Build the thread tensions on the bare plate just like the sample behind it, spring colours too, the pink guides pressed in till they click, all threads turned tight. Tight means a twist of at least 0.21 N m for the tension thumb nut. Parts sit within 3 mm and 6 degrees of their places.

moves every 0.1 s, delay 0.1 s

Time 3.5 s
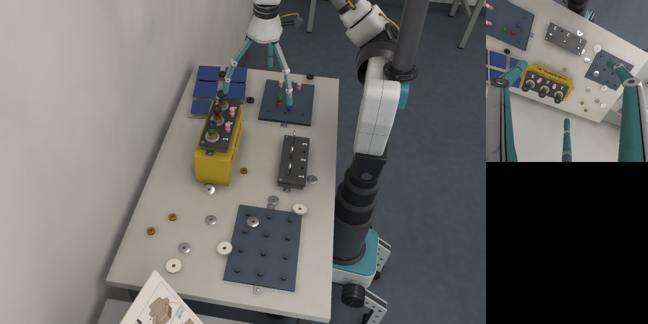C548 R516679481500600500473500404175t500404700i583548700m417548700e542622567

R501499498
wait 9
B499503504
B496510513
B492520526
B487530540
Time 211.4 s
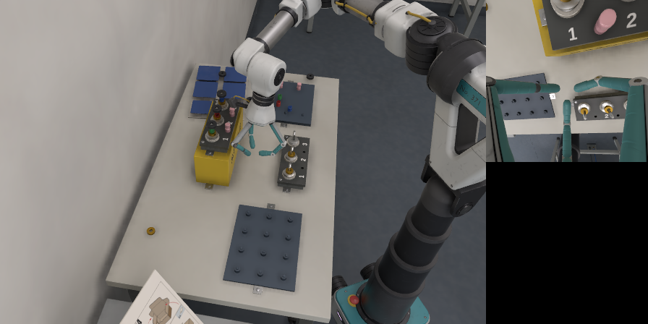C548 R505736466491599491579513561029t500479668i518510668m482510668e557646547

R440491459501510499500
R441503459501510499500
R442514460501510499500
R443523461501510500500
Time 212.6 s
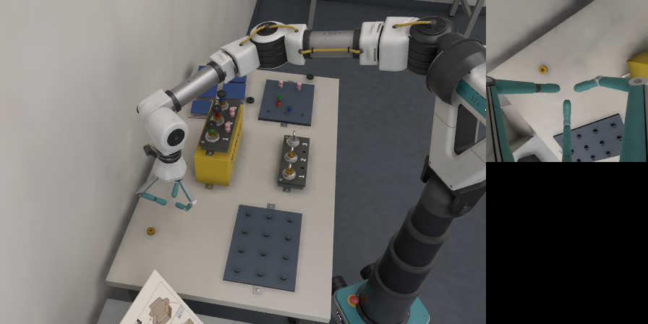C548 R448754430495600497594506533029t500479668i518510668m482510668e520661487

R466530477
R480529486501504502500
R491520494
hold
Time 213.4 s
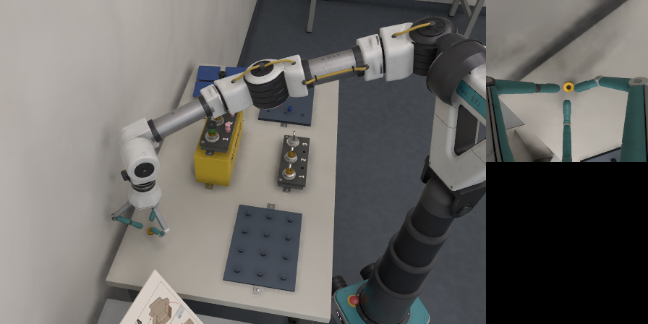C548 R438764424493600498596507528029t500479668i518510668m482510668e519667466

hold
hold
R503497500
hold
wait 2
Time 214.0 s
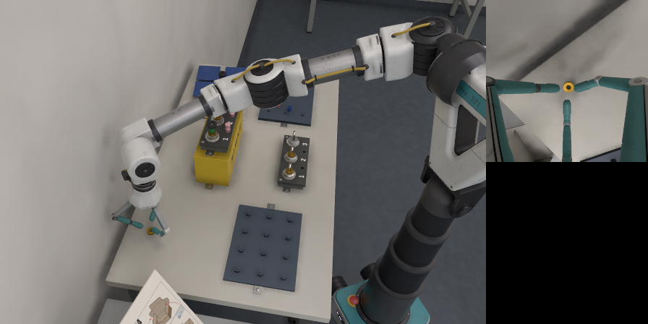C548 R438764424493600498596507528029t500479668i518510668m482510668e519667467

R502505500
R502511501
R503517500
R503518500
R503515500
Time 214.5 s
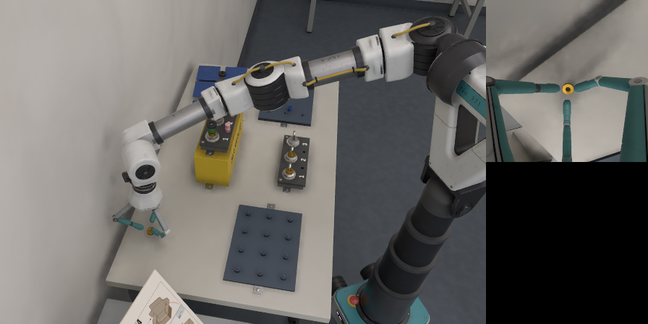C548 R438768424493600498596507528029t500479668i518510668m482510668e520669464

R502511500
hold
hold
R503499500500500500500
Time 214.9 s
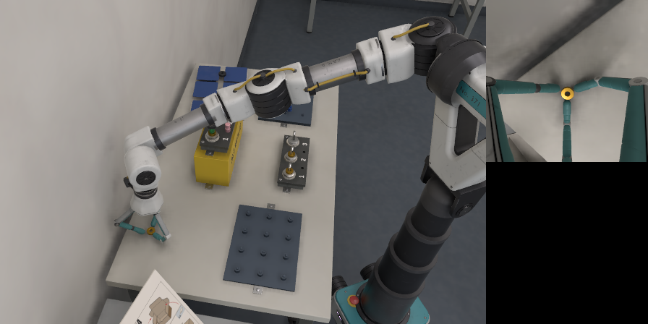C548 R438772424493600498596507528029t500479668i518510668m482510668e521671462

hold
hold
hold
Rt500505500i496498500m504498500
R502499500
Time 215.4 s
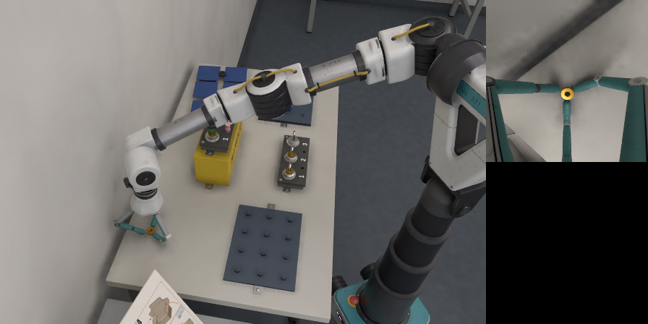C548 R438772424494600498596507528024t500482668i516509667m484509667e521671461

Rt500505500i496498500m504498500
Rt500505500i500500501m500500501
Rt500502499i497499499m503498499
Rt500504497i494496497m506496497
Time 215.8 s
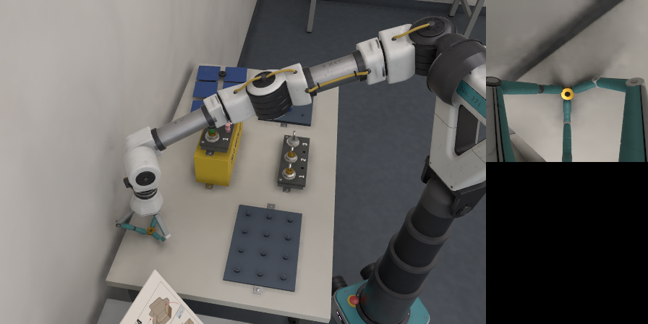C548 R438772424494600498596507528020t500485668i515509667m486509667e521671461

Rt500506495i491494495m509494495
hold
R503494500i492496496
R504487501t500505498
R508477505500499500500t500504499
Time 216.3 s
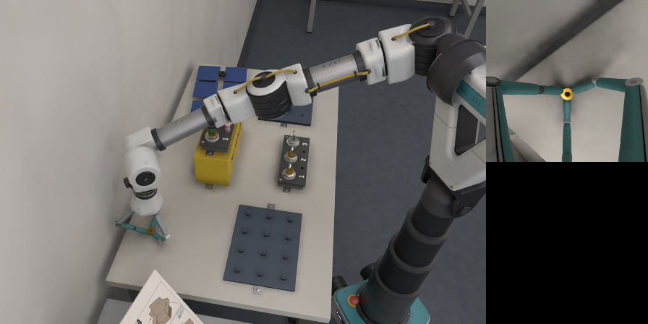C548 R438771424493600498596507528017t500487665i514507667m486507667e521670462

R516468512500497500500m508497495
R527460520499496501500
R537457528499494501500
R545456533499494500500e509475581
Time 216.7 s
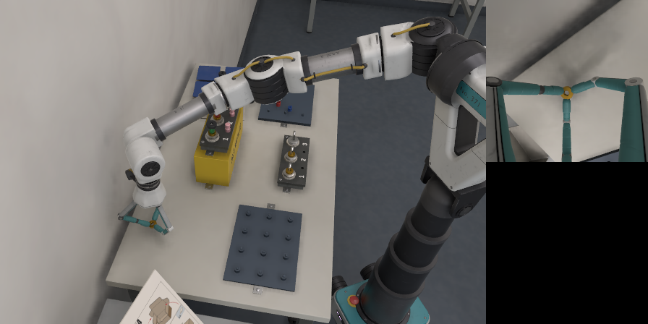C548 R443762428492600498595508530017t500487666i514507667m486507666e520665483

R549456536499493500500e514474577
R550456536499493499500i491497495
R550457537499492499500
R549457536499492499500
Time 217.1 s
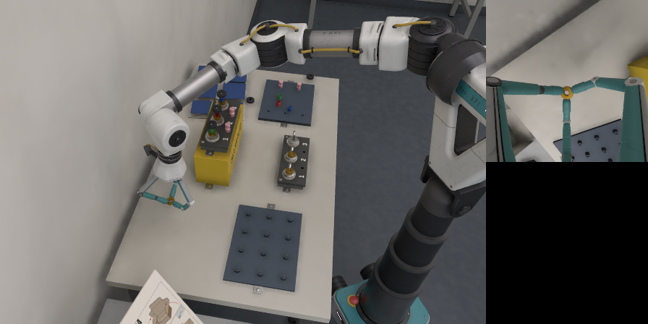C548 R457749439491600496592509537017t500487666i514507667m486507666e525656507

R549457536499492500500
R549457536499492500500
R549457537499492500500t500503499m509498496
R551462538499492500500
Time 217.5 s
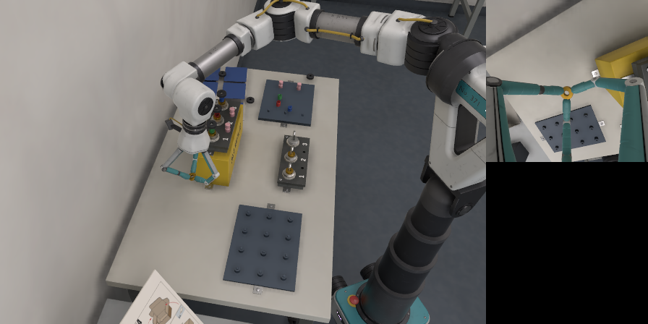C548 R472736451491599494589511545017t500487666i514507667m486507666e536650526

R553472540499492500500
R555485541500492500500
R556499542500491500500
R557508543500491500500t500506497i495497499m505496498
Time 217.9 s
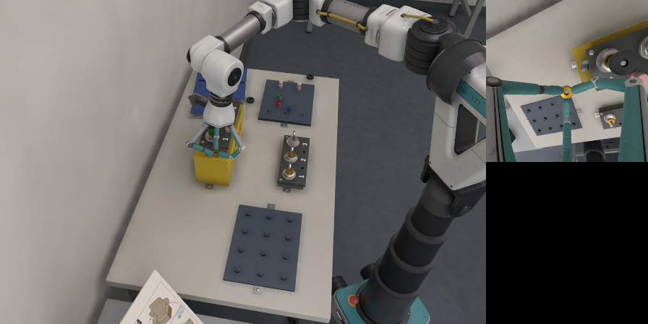C548 R491728465490599492584512554005t500489665i506505662m494505663e550646542

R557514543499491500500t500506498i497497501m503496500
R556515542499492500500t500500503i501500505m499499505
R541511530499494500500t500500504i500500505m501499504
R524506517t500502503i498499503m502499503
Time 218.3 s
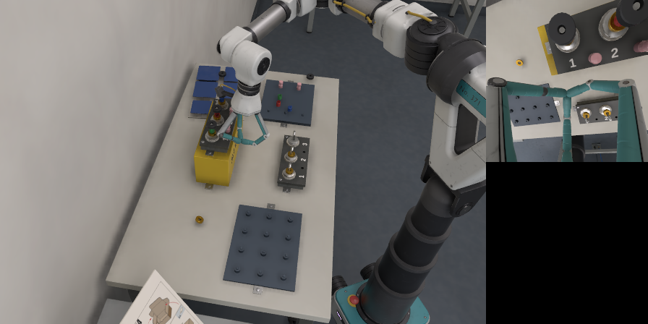C548 R506732477490599491579513560002t500492666i506503666m494504666e568643553

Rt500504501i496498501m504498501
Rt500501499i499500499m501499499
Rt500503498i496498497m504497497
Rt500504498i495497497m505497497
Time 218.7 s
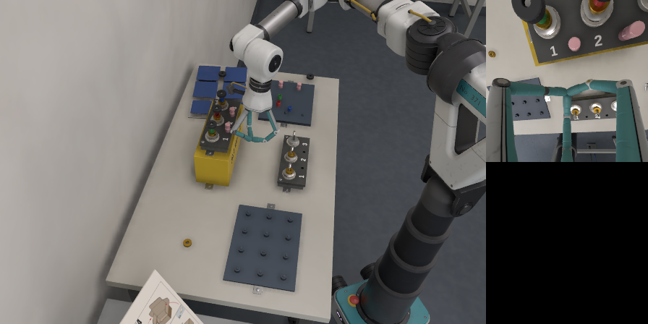C548 R510734480491599490577513562000t500493668i506503668m495503668e570642555

R495498490500499500500t500501499i498499498m502499498
R486498476501498500500t500493499i505503499m495503499
R475498459501497500500t500487500i511507500m489507500
R466498446502496500500t500487500i512507500m488507500
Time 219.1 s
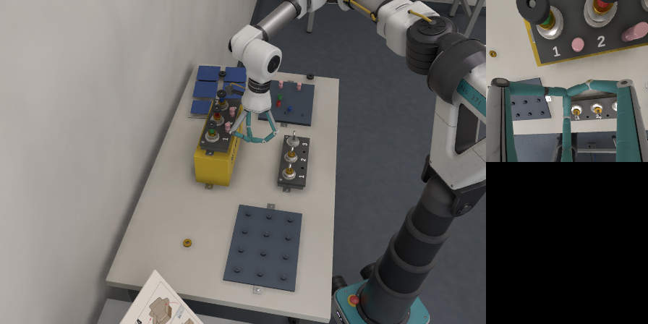C548 R507733476491599490577513563006t500490667i508504667m493504667e564644551

R462501440502495499500m492505500
R461506437502495499500t500497500i503502500
R461515438502494499500
R463524440501495500500e452517447
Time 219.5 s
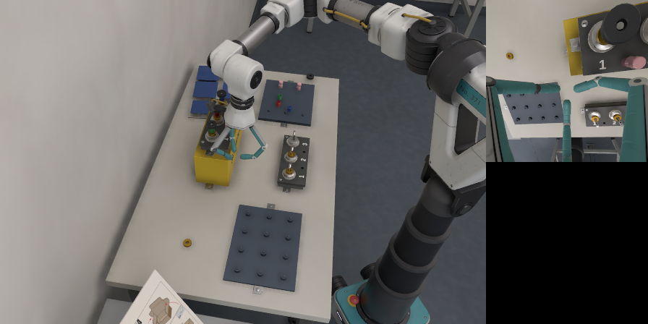C548 R493735456493599492573510567029t500479667i518511667m482510667e545650536

R464530442501495500500e457518445
R464533443501495500500
R464534443501495500500
R464534443501495500500
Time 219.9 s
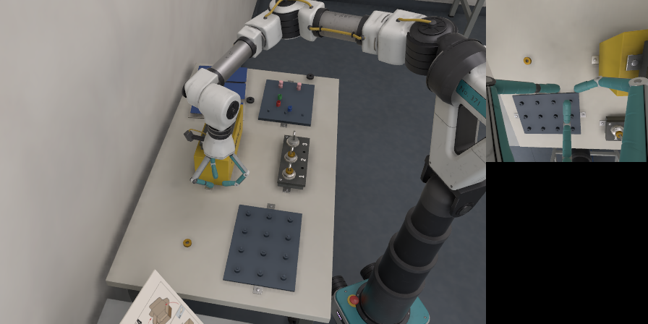C548 R481746438495600493569508572029t500479667i518511667m482510667e531656517

R464534443501495501500
R465534444501495501500
R470534451501496501500
R477534462501497501500
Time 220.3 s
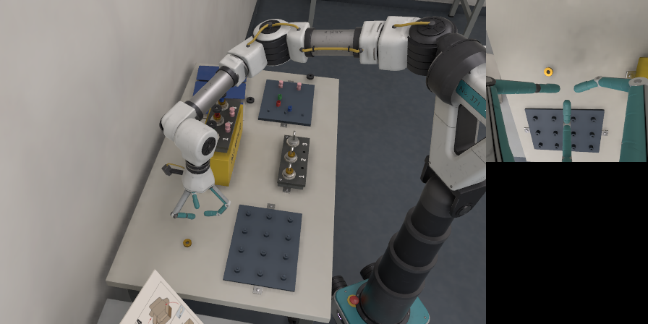C548 R471756422496600494566507575029t500479667i518511667m482510667e523663495

R486527476
hold
hold
hold
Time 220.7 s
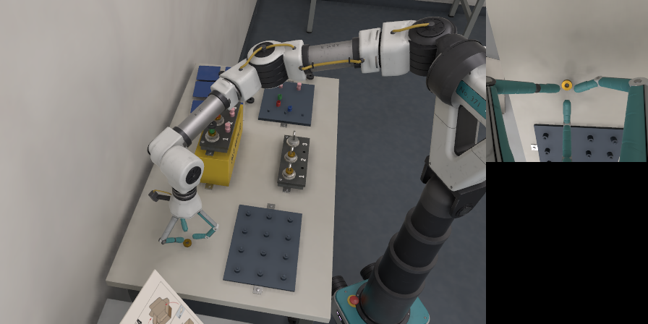C548 R466764414496600495564507577029t500479667i518511667m482510667e521667486

hold
R500506500
R500512499
R500518499
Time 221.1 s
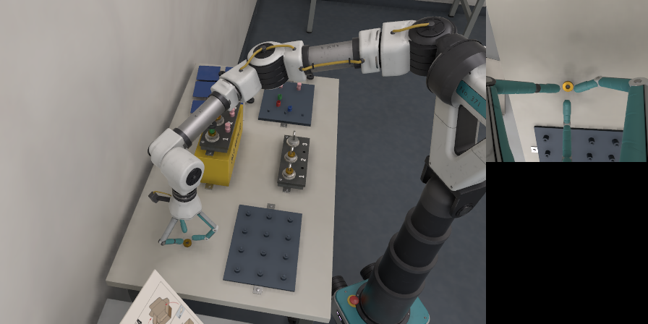C548 R465765414495600495564507576029t500479667i518511667m482510667e521668486

R500518499
R500515500
R501511499
R502507499
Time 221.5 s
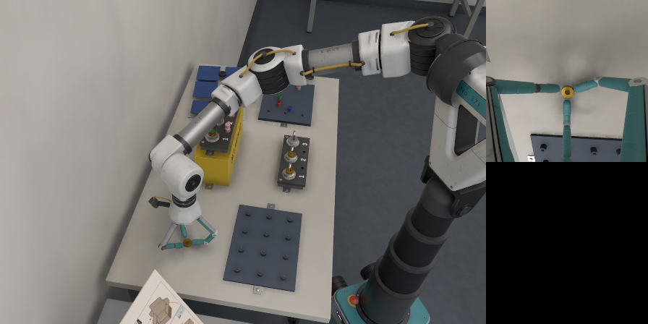C548 R465771414496600495564507576029t500479667i518511667m482510667e522671484

hold
hold
hold
Rt500505500i496498500m504498500
hold
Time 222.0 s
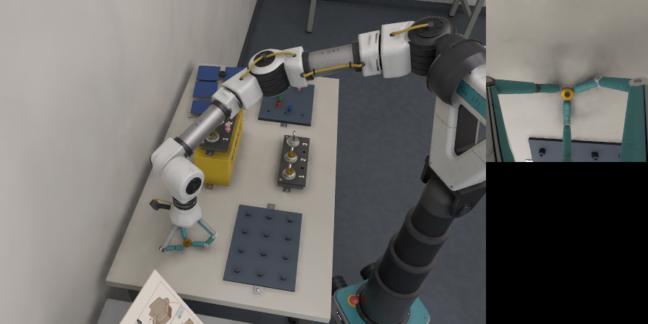C548 R465772414495600495564507576028t500479667i518510667m482510667e522671484

Rt500505500i496498501m504498501
Rt500501500i500500501m500500501
Rt500502499i497498499m503498499
Rt500505496i494496496m506496496
Rt500507495i492495495m508495495
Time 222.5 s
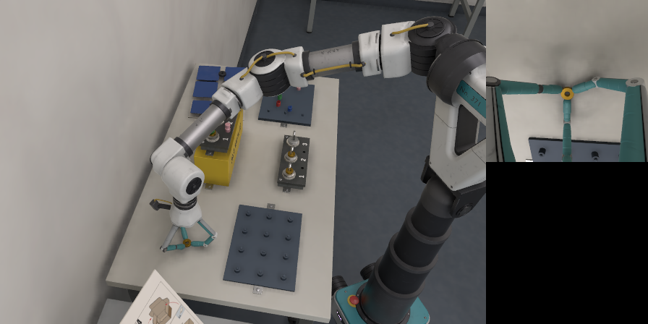C548 R465772414495600495564507576020t500484667i515509667m486508667e522671484

Rt500506496
R501495500t500505498
R502487501
R507478507
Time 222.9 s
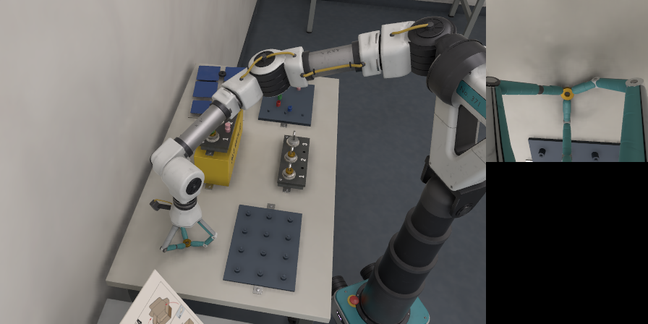C548 R465772414495600495564507576018t500486665i514508666m486507666e522671484

R515469516t500504498m507497497
R526464528499500500500
R534463539
R540463546499500501500
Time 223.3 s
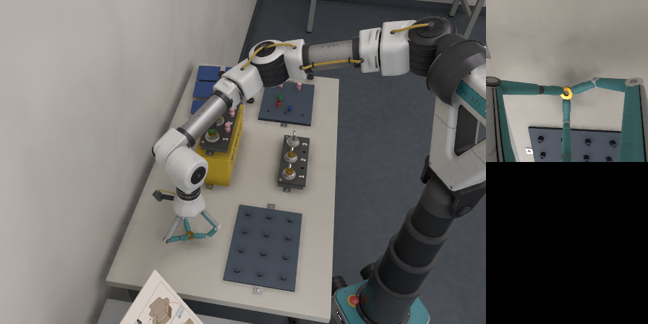C548 R470763420495600494564508576017t500486665i514507666m486507666e524665497

R543465549
R545465550499500500500
R545465549499500500500
R545465549
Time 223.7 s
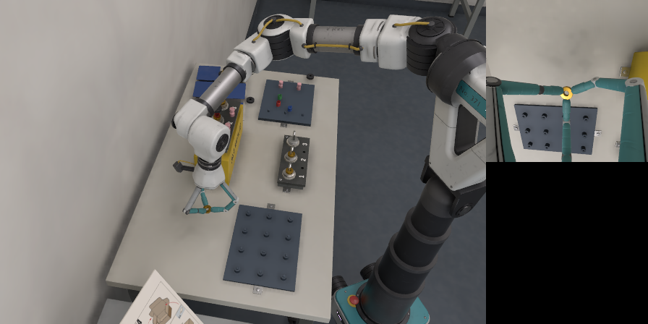C548 R484751437493599493564510576017t500486665i514507666m486507666e532659518

R545465549499500500500
R546471551499500500500
R547480553499499500500
R549490554499499500500
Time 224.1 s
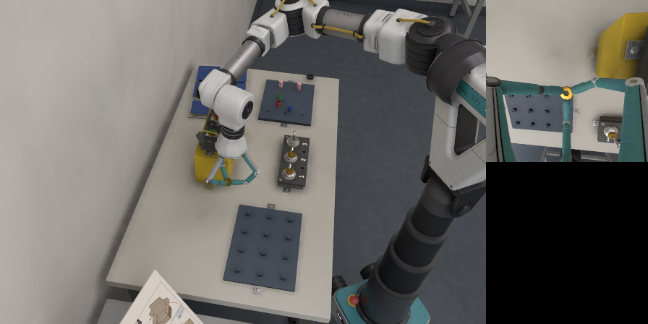C548 R498742453492599491564512576017t500486665i514507666m486507666e546652536

R549497555499500500500
R550501555499500500500
R550503555499500500500
R550504555499500501500
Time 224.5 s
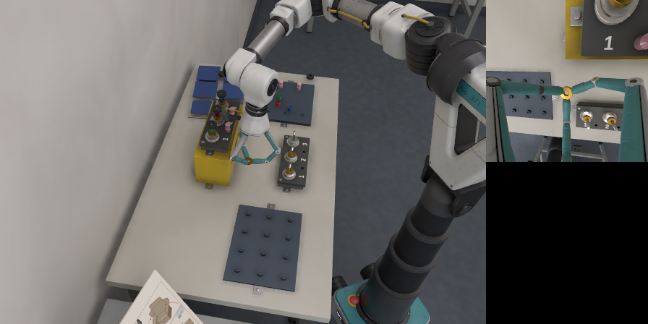C548 R514742471491599490563513576017t500486665i514507666m486507666e564646551

R549504555498500501500
R550504556e574469527
R550504556e576469522
R549504555499500500500t500505497i494497498e577469517
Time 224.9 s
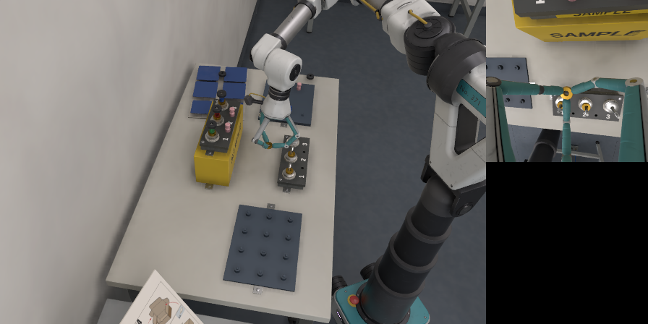C548 R527743487490599488563515576017t500486665i514507666m486507666e587636561

R549505554499500501500
R544508548499500501500
R535513537
R523514524499500500500
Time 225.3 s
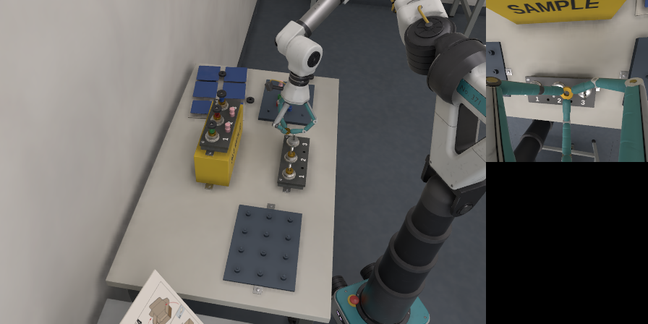C548 R542745503489599487563517576017t500487665i514508666m486507666e608626563

R511510513
R505505505
hold
hold
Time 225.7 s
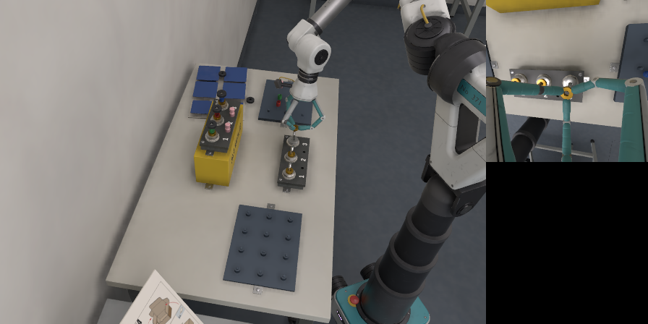C548 R546749508489598486563517576017t500487665i514508666m486507666e611625563

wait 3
R499499498
R498499497i493496497
hold
hold
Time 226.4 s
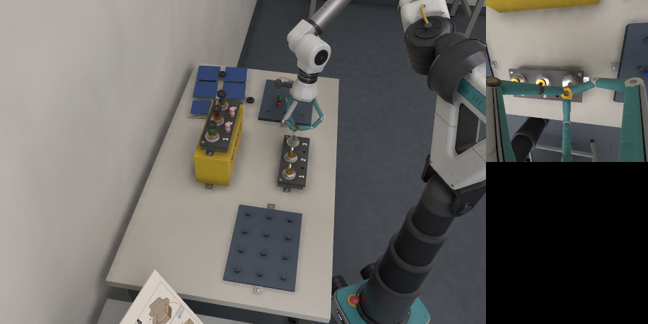C548 R546749508489598486563517576017t500487665i514508667m486507666e610625563

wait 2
R502503499
R502508499
R503511499
R502513499
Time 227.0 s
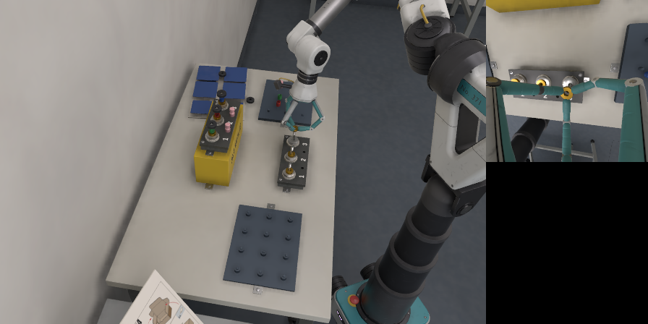C548 R546750508489598486563517576017t500487665i514508667m486507666e609626563

R501517499
R501522498
R501523498e485512500
R501520498
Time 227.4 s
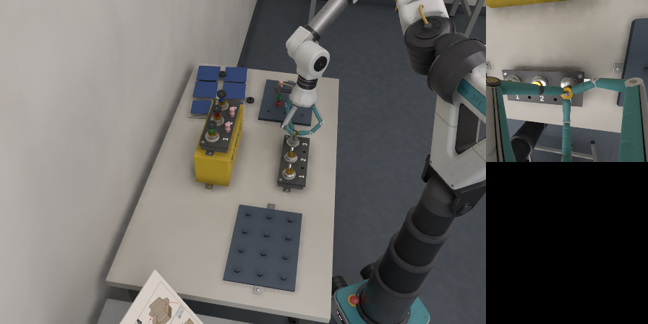C548 R546756508489598486563517576017t500487665i514508667m486507666e604628563

R501513499
hold
hold
hold
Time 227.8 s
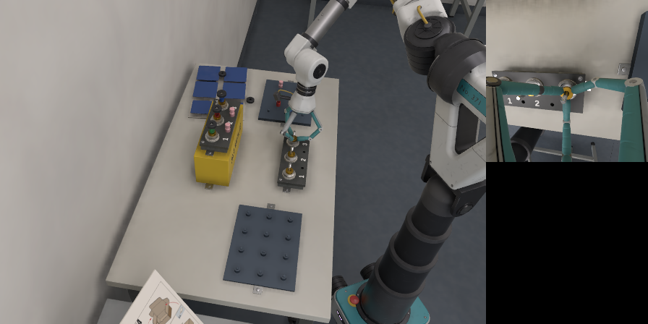C548 R546761508489598486563517576017t500487665i514508667m486507666e603630563

Rt500503499i495496497m505497498
Rt500501499i498499499m502499499
Rt500499500i501500500m499500500
Ri501501500m499501500
